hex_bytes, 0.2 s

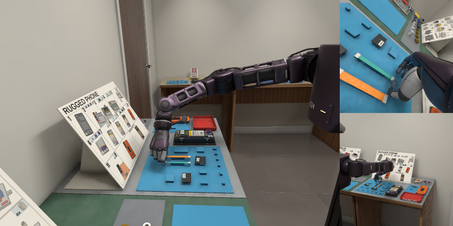R -35 397 620, 0 100 0, -17 0 -99, 9, tips 14 24 90, 15 55 91, 5 36 63, -8 34 55, -18 32 50. Base. Camera 411, -1 32 95, 100 4 0

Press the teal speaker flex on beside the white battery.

80180282C800800800E32800800800800800800800800800800800800800800800800800800
